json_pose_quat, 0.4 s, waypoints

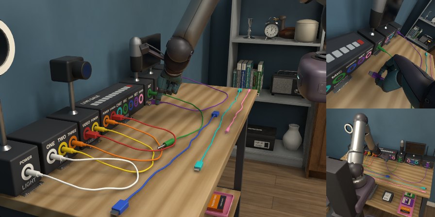R 583 -15 859, 29 7 -95, 25 -97 1, 2, tips 16 35 123, 16 59 124, 7 45 62, -10 43 56, -22 42 51. Base. Camera 184 998 1196, 33 -89 -32, -94 -35 0
{"arm": {"position": [0.583, -0.015, 0.859], "rotation": [0.016, -0.980, -0.127, -0.152], "gripper": 0.002, "thumb": [0.016, 0.035, 0.123], "index": [0.016, 0.059, 0.124], "middle": [0.007, 0.045, 0.062], "ring": [-0.010, 0.043, 0.056], "little": [-0.022, 0.042, 0.051]}, "base": [0.000, 0.000, 0.000]}

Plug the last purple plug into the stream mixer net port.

{"arm": {"position": [0.614, -0.026, 0.849], "rotation": [-0.001, -0.989, 0.003, -0.147], "gripper": 0.000, "thumb": [0.017, 0.044, 0.120], "index": [0.018, 0.048, 0.120], "middle": [0.006, 0.044, 0.063]}}
